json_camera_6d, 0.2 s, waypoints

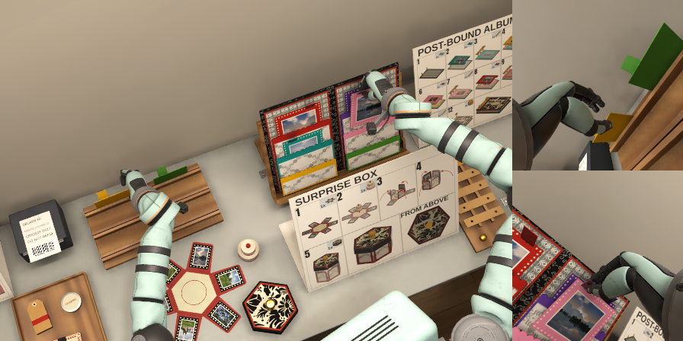R 254 -190 1631, -21 8 97, -28 -96 2, 0, tips 12 32 104, 20 41 105, 4 42 105. L -309 47 1690, -42 27 87, 35 93 -12, 25, tips 13 -20 104, 20 -58 105, 5 -58 105. Base. Camera 1676, 0 -42 -91
{"right": {"position": [0.254, -0.190, 1.631], "rotation": [-0.935, 0.271, -0.228, -0.281, -0.960, 0.015], "gripper": 0.000, "thumb": [0.012, 0.032, 0.104], "index": [0.020, 0.041, 0.105], "middle": [0.004, 0.042, 0.105]}, "left": {"position": [-0.309, 0.047, 1.690], "rotation": [0.835, -0.256, 0.487, 0.352, 0.929, -0.117], "gripper": 0.025, "thumb": [0.013, -0.020, 0.104], "index": [0.020, -0.058, 0.105], "middle": [0.005, -0.058, 0.105]}, "base": [0.000, 0.000, 0.000]}

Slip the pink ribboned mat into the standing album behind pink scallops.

{"right": {"position": [0.255, -0.185, 1.636], "rotation": [-0.934, 0.274, -0.229, -0.283, -0.959, 0.006], "gripper": 0.000, "thumb": [0.014, 0.043, 0.101], "index": [0.019, 0.037, 0.104], "middle": [0.004, 0.037, 0.103]}, "left": {"position": [-0.309, 0.047, 1.690], "rotation": [0.835, -0.256, 0.487, 0.352, 0.929, -0.116], "gripper": 0.025, "thumb": [0.013, -0.020, 0.104], "index": [0.020, -0.058, 0.105], "middle": [0.005, -0.058, 0.105]}, "base": [0.000, 0.000, 0.000]}
